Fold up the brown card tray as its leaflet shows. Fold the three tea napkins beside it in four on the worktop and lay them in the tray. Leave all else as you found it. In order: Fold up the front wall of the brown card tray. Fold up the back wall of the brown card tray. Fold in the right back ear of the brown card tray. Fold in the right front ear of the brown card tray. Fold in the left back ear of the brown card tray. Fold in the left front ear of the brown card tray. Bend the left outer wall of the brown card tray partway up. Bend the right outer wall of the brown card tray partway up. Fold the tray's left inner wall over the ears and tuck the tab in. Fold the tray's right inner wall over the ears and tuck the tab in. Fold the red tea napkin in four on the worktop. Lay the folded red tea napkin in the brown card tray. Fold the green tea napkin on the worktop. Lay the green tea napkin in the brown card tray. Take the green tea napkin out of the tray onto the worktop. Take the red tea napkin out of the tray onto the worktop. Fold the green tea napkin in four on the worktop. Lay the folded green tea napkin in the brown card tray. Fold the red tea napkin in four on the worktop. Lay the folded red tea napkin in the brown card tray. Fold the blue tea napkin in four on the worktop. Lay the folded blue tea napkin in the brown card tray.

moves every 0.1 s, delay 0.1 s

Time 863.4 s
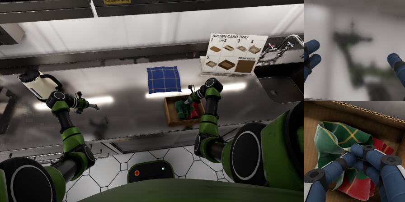C561 R562712367489597523588499547000t500494646i512503647m488503647e560653279 L393710349497599517598500518100t500559646i512442647m488442647e425651264

hold
hold
hold
R497494499500503500500
R494489498500506500500
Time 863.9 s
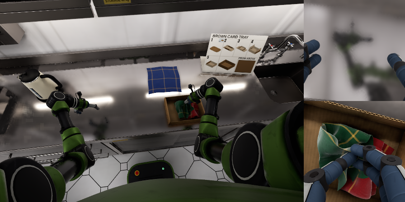C561 R562711367488597523589500545000t500494645i512503647m488503647e560653279 L393710349497599517598500518100t500559646i512442647m488442647e425651264

R490484497501508500500
R488483496501509500500
R487481496501510500500
R487479497501510501500
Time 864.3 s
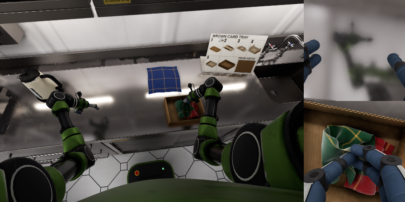C561 R559707366490597524592500539000t500494645i512503647m488503647e558654276 L392710349497599517598500518100t500559646i512442647m488442647e425651264

R486477497501510501500
R484475497502510501500
R483473496502510501500
R482472495502510501500
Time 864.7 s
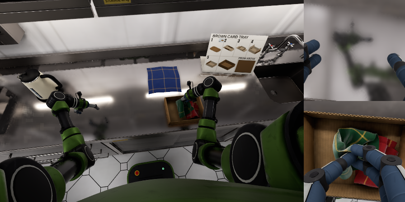C561 R555700366492596526596500529000t500495645i512503647m488502647e557655272 L393710349497599517598500518100t500559646i512442647m488442647e425651264

R481469495503510501500
R480467494503509501500
R478463493504509501500
R477461492504509501500
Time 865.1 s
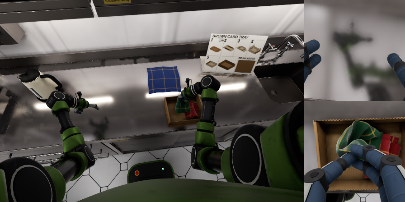C561 R549691365495595529598500518000t500495645i512503647m488502647e555656268 L393710349497599517598500518100t500559646i512442647m488442647e425651264

R476460491505508501500
R476459492506507501500
R474458492506505501500
R473458493506503500500
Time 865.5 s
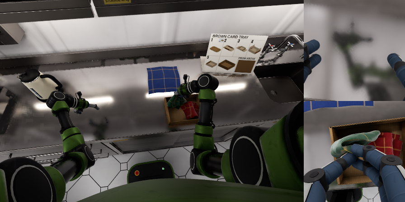C561 R542679363497594534600500510000t500495645i512503647m488502647e553656264 L393710349497599517598500518100t500559646i512442647m488442647e425651264

R471457493506501500500
R469457494506500501500
R468460494506500501500
R468464494505500501500
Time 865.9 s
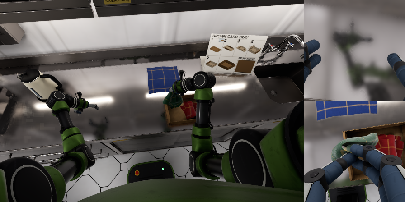C561 R533666361498592540600499507000t500495645i512503647m488502647e553656264 L393710349497599517598500518100t500559646i512442647m488442647e425651265

R468471493504500501500
R468478493503500501500
R468486494
R468491494501499500500
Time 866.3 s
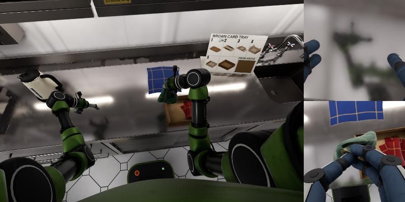C561 R523656359497589545600500507000t500495645i512503647m488502647e551656265 L393710349497599517598500518100t500559646i512442647m488442647e425651265

R468494495500497500500
R468496496499496500500
R469497497499495500500
R470498497498495500500
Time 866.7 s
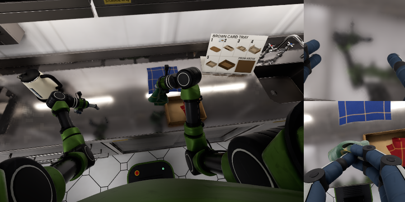C561 R513654358496589545600500509000t500495645i512503647m488502647e550656267 L393710349497599517598500518100t500559646i512442647m488442647e426651265

R471498497498495500500
R473499497498496500500
R480499497
R489499498499498501500
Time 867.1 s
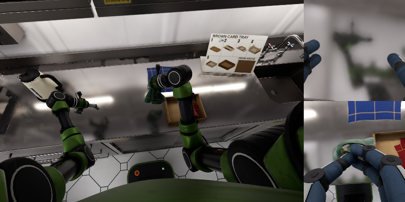C561 R503654357495590543599499514000t500495645i512503647m488502647e547655271 L393710349497599517598500518100t500559646i512442647m488442647e426651264

R496499498
Ri500476486
hold
hold
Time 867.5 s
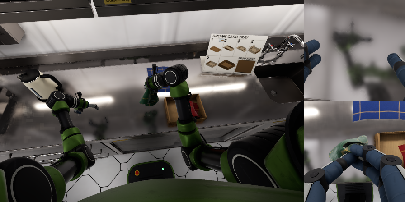C561 R500653357493591542599500516000t500495645i512503647m488502647e547655272 L393710349497599517598500518100t500559646i512442647m488442647e426651264

hold
hold
R502500499
hold
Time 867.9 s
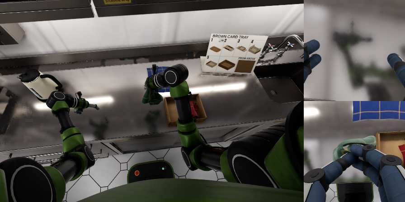C561 R500653357493591542599500516000t500495645i512503647m488502647e546655272 L393710349497599517598500518100t500559646i512442647m488442647e426651264

hold
hold
R501499499
hold
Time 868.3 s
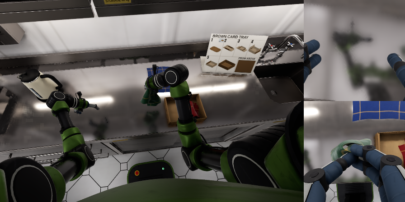C561 R501654357493591542599500516000t500495645i512503647m488502647e547655272 L393710349497599517598500518100t500559646i512442647m488442647e426651264

hold
hold
hold
hold
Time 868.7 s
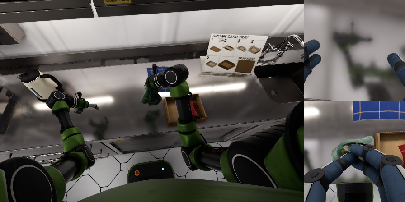C561 R501653357493591542599500516000t500495645i512503647m488502647e547655272 L393710349497599517598500518100t500559646i512442647m488442647e426651265

hold
hold
hold
hold
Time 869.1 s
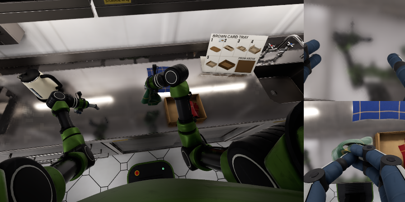C561 R501653357493591542599500516000t500495645i512503647m488502647e547655272 L393710349497599517598500518100t500559646i512442647m488442647e426651264

hold
hold
hold
hold
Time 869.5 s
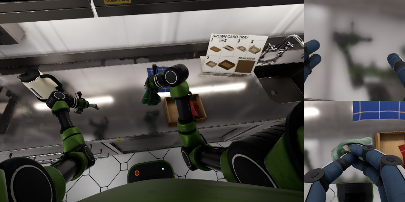C561 R501653357493591542599500516000t500495645i512503647m488502647e547655272 L393710349497599517598500518100t500559646i512442647m488442647e426651264

hold
hold
hold
hold
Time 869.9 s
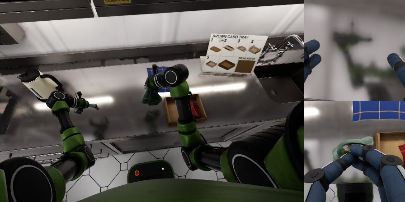C561 R501653357493591542599500516000t500495645i512503647m488502647e547655272 L393710349497599517598500518100t500559646i512442647m488442647e426651264

L503496499501499496500
L506493500502498493500
L508491500502497489500
L510490500502497487500
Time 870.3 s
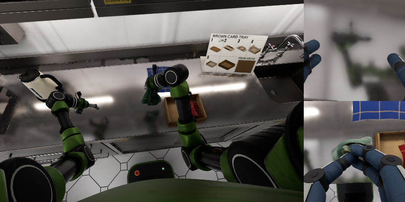C561 R501653357493591542599500516000t500495645i512503647m488502647e546655272 L393709349500598518598497519100t500559646i512442647m488442647e425651264

L510489500503496485500
L511488500503496484500
L512487500504496483500
L514486501504496482500
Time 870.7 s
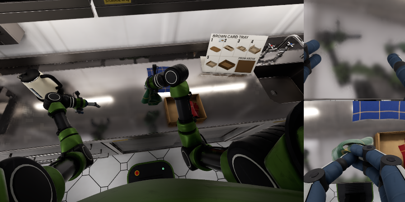C561 R501653357493591542599500516000t500495645i512503647m488502647e547655272 L396706349513597521596482523100t500559646i512442647m488442647e424650264

L515485501505495480500
L516484501505495479500
L516484501506495477500
L517484501507495476500
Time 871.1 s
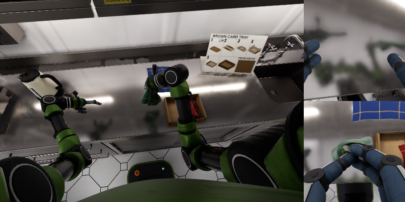C561 R501653357493591542599500516000t500495645i512503647m488502647e547655272 L401702350532591526589462526100t500559646i512442647m488442647e422650264

L518483501507494476500
L519483501508494476500
L519483500508494476500
L519483500509495476500
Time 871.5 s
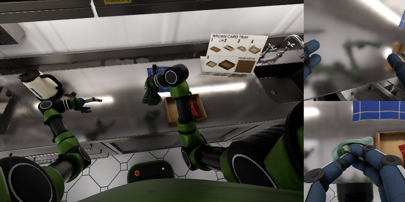C561 R501653357493591542599500516000t500495645i512503647m488502647e547655272 L406697351549580534577442527100t500559646i512442647m488442647e422650262

L518484500509495476500
L517484501509495477500
L516485501509495479500
L516486501508495480500
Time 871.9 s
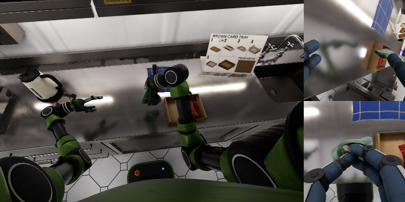C561 R501653357493591542599500516000t500495645i512503647m488502647e547655272 L413691352567559545555420524100t500559646i512442647m488442647e423651261

L515487500508495482500
L515488500508496483500
L513489500507496485500
L513490500507497486500
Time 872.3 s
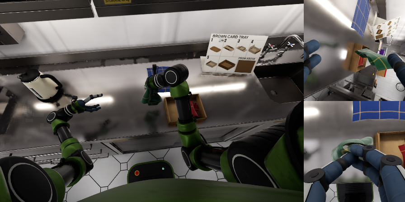C561 R501653357493591542599500516000t500495645i512503647m488502647e547655272 L417687352575540553536409518100t500559646i512442647m488442647e425652259

L512491500507497487500
L511492500506497489500
L508494500504498492500
hold
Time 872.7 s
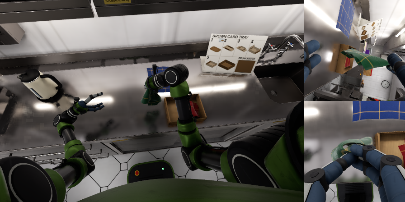C561 R501653357493591542599500516000t500495645i512503647m488502647e546655272 L421683353577525558522403512100t500559646i512442647m488442647e426653258

hold
hold
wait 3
L501498499
hold
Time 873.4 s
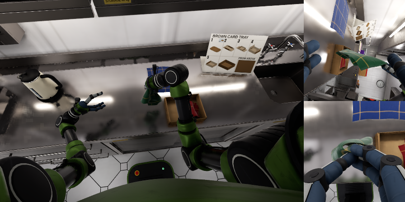C561 R501653357493591542599500516000t500495645i512503647m488502647e546655272 L422683353578521559518402511100t500559646i512442647m488442647e427653258

hold
hold
R502501493501496500500 L497500497499501503500t500496500i500504500m500504500
R502503488502493500500 L493500495497501506500t500488500i500512500m500512500
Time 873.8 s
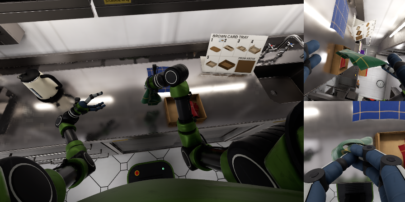C561 R501653357493591542599500516000t500495645i512503647m488502647e546655272 L422682353578521559518402511100t500559646i512442647m488442647e427653258

R502505483502489500500 L489500493496502509500t500488500i500512500m500512500
R502505482502488500500 L487501491495502510500t500488500i500512500m500512500
R501506481502488500500 L486501491494503511500t500488500i500512500m500511500
R500507482502488501500 L485501491494503511500t500492500i500506500m500506500
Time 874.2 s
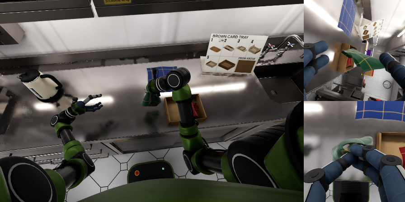C561 R501655352489590543597500526000t500495645i512503647m488502647e548655268 L419683351577530557527405515072t500545646i512456647m488456647e426653257

R499509483501489501500 L484502492494503512500t500498500
R498509485501489501500 L483502491494503513500t500494499i500505500m500505500
R497510487500490500500 L483503490494503514500t500484497i500513499m500513499
R496510489500490500500 L482503490494503515500t500495500i500504500m500504500
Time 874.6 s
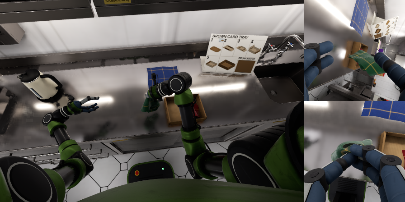C561 R500658348483589542593500537000t500495645i512503647m488502647e550656263 L413684349574544552539410520057t500537645i512463647m488463647e424652257

R495512491500492499500 L482504489493503515500t500505501i500498500m500498500
R493513494500493499500 L481504489493504516500
R490515496500494498500 L480505489493504516500
R488517498500495498500 L480506489493504517500i500498500
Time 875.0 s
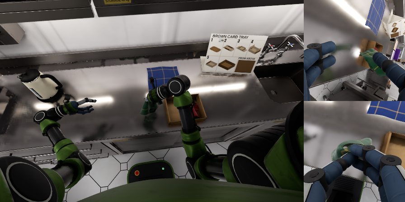C561 R498662345480589540589499545000t500495645i512502647m488502647e551656261 L407686346567559546554419524056t500537646i512464646m488464646e423652258

R484519500499495497500 L480507489494504518500
R482521500499496496500 L481507489494504518500
R479521501499497496500 L481508489494504518500
R478522501499498496500 L481508489494504518500
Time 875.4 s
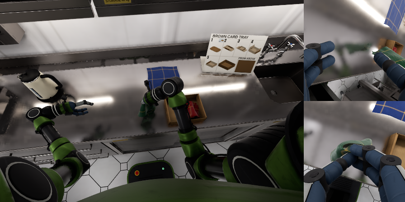C561 R493668345481590539587496550000t500495645i512502647m488502647e550656262 L401689342556573538569433527057t500538646i512463646m488464646e421651258

R475522502499498496500 L482509490494503518500
R473523503499499496500 L483509490494503518500
R470523504498500497500 L484509490495503518500
R468523505498500497500 L485510490495503517500
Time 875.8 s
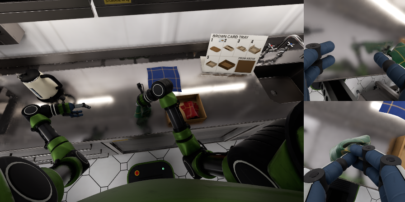C561 R485675346485592537586493551000t500495645i512502647m488502647e548656264 L395692339543585531581449528057t500538646i512463646m488464646e421651259

R466523507498500497500 L486511491496503517500
R465524507498500497500 L487511492496503516500
R465524508 L488512492496503515500
R465525507498500498500 L489512492496503514500
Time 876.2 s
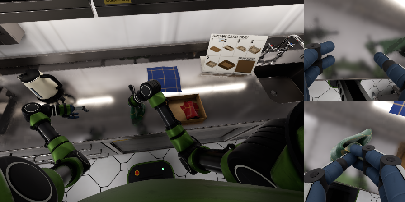C561 R474683348489593535585491551000t500495645i512502647m488502647e544655269 L389696336528593526590466527058t500538646i512463646m488464646e422652258

R466526507 L490512493497502513500
R467526507498500499500 L490511493497502512500
R468527507498501499500 L491510494497502512500
R468527507 L492510494497502511500
